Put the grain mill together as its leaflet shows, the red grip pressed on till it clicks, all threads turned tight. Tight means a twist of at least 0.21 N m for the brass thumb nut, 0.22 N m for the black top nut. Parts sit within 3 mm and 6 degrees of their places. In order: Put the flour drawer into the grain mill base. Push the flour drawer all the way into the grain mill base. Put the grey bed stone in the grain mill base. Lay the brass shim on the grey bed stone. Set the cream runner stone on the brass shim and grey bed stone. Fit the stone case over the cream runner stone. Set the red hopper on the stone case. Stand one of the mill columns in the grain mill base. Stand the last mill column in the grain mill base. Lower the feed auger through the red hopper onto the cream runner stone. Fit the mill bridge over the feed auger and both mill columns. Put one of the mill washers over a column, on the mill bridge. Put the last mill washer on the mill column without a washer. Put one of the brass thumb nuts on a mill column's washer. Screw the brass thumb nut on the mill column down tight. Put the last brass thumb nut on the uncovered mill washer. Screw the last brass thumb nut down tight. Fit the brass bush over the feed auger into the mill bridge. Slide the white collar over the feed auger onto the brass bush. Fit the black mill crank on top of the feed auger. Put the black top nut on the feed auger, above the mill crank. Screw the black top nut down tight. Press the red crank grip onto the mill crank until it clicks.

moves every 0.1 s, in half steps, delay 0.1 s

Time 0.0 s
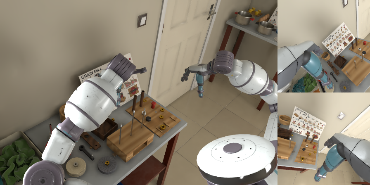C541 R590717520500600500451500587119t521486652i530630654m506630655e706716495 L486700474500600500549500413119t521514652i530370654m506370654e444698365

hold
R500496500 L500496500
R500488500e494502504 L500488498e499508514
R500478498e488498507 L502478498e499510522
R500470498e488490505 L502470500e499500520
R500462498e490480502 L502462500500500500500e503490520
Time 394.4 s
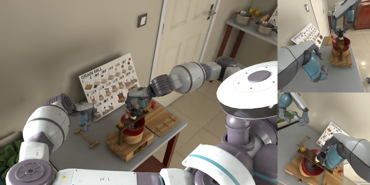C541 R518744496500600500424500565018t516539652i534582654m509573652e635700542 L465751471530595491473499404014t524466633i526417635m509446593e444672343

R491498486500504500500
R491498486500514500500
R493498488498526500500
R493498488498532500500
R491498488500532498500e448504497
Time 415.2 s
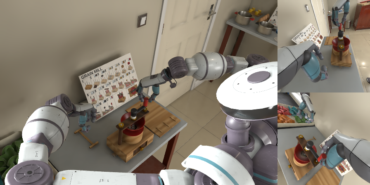C541 R532738512497600498403497524018t520538652i534577654m508576654e671691538 L465751470530595491473500404014t524466633i526417635m509446593e444672342

hold
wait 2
R500504498
R500508498
R502510498
R502512498
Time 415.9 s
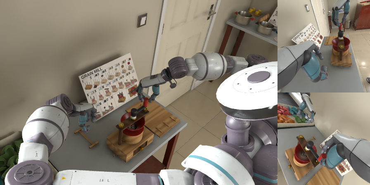C541 R532738512497600498403497524018t520538652i533577654m508576654e671691538 L465751470530595491473500404014t524466633i526417635m509446593e444672342

R498498500
R498498500
hold
hold
hold
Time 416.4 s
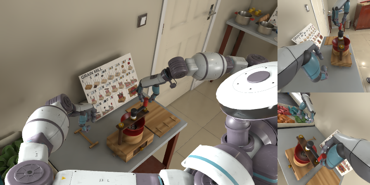C541 R532738512497600498403497524018t520538652i533577654m508576654e671691538 L465751470530595491473500404014t524466633i526417635m509446593e444672342

hold
R500502500t503531488i497483493m500485493
R500508500t504535485i497481492m500483492
R500512500t504536485
R500514498
R500516498i497481493
hold
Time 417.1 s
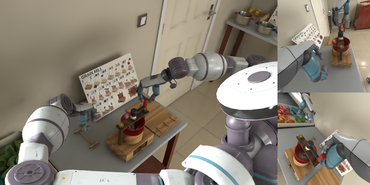C541 R533738512496600498403497525017t520538652i534576654m509576654e671691538 L465751470530595491473500404014t524466633i526417635m509446593e444672342

R498518498
Rt505536485i497483494m499482492
hold
R498518498
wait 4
R498520498
R498524498
R498526498
R498528498
R498530498
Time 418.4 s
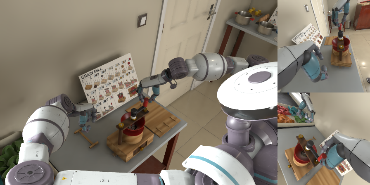C541 R533738512496600499403496525017t520538652i534576654m509576654e671691538 L465751470530595491473500404014t524466633i526417635m509446593e444672342

hold
hold
R498530498
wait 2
R498532498
R498536498
R498540498
R498542498
R498544498
hold
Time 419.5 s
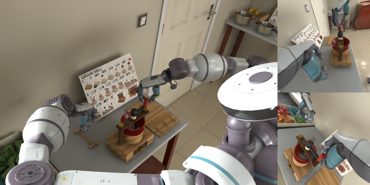C541 R533739512495600499403496525017t520538652i534576654m509576653e671692538 L465751469530595492473500404014t524466633i526417635m509446593e444672342

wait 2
R498540498
R498532498
R498522498
R498514498
R498508498
R498506498
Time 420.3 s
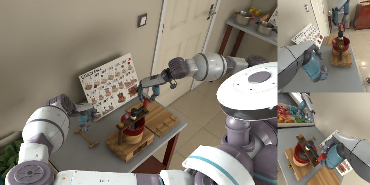C541 R533738512496600498403497525017t520538652i534576654m509576653e671692538 L465751470530595491473500404014t524466633i526417635m509446593e444672342

R498504498
R498502498
hold
hold
R500500498
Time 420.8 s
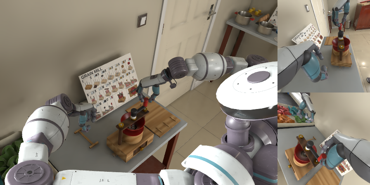C541 R532738512497600498403497525017t520538652i534576654m509576654e671691538 L465751470530595491473500404014t524466633i526417635m509446593e444672342

R500496498
hold
hold
R502500496500506500500
R506502494500510500500
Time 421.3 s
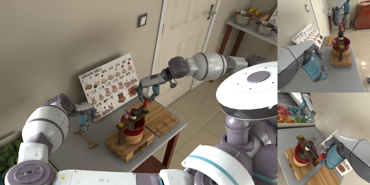C541 R533737511497600498403497525017t521539652i534576654m509576654e671691538 L465751470530595491473500404014t524466633i526417635m509446593e444672342

R504502496500508500500
R502500498
hold
hold
hold
hold
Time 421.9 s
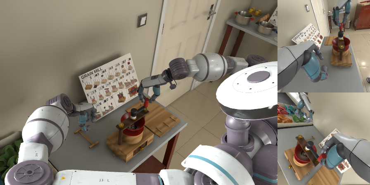C541 R533737511497600499404497529017t521538652i534576654m509576654e671692538 L465751470530595491473500404014t524466633i526417635m509446593e444672342

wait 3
Rt503529490i497486495m499485494
Rt501511497i499494498m500494498
Rt500499500i500501500m501500500
Rm500501500
Ri500501500
Rt500500499i500501500m500501500
Rt500499500i500503500m500503500
Rt500495500i500507500m500507500
Rt500490501i499510500m500511500
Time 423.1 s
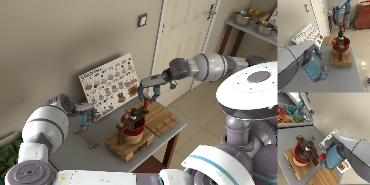C541 R533737511497600499404497529023t521535652i535579654m509579654e671691538 L465751470530595491473500404014t524466633i526417635m509446593e444672342

Rt501492501
Rm500504500
Rt500499500
R500498500
R500480504498498500500
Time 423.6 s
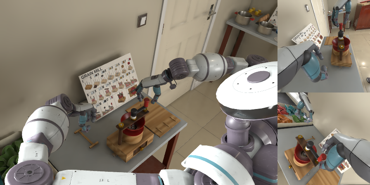C541 R533737511497600499404497529042t521526653i534589654m509589654e671692538 L465751470530595491473500404014t524466633i526417635m509446593e444672342

R503458512496494500500
R506460534492484500500
R511480554488474501500
R513498567486470503500
R513510571484470503500
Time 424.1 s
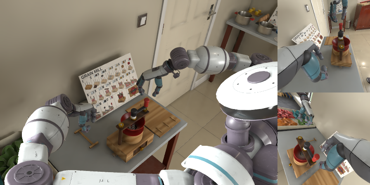C541 R535730518497600492401498516042t521527653i534589654m509589654e674689537 L465751470530595491473500404014t524466633i526417635m509446593e444672342

R511516570484468501500
R511516570484468499500
R509514568486468497500e476508507
R511516566486468497500e466512510
R509516564486470497500e457514512
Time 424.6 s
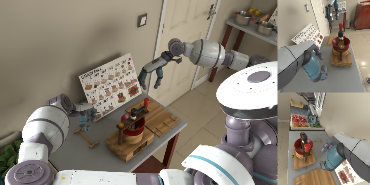C541 R538734536502597478401499487042t521527653i534589654m509589654e674690537 L465751470530595491473500404014t524466633i526417635m509446593e444672342

R509516560488472495500
R506510544492480496500
R503506526496488496500
R502502510498494498500
hold
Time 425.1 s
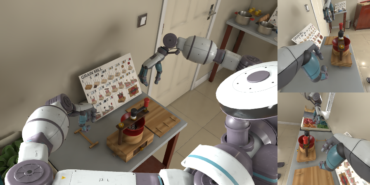C541 R539737548510595470405500469042t521526653i534589654m509589654e665694539 L465751470530595491473500404014t524466633i526417635m509446593e444672342

hold
hold
hold
hold
hold
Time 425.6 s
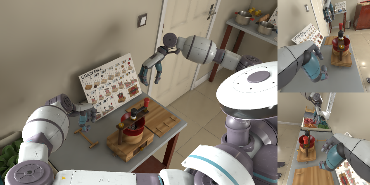C541 R540736548510595470405500468042t521526653i534589654m509589654e664694540 L465751470530595491473500404014t524466633i526417635m509446593e444672342

hold
hold
hold
hold
hold
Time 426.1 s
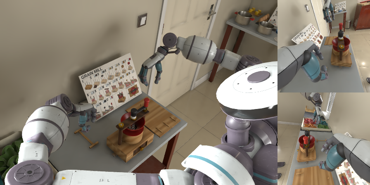C541 R540736547510595470405500468042t521526653i534589654m509589654e664694540 L465751470530595491473500404014t524466633i526417635m509446593e444672342

done
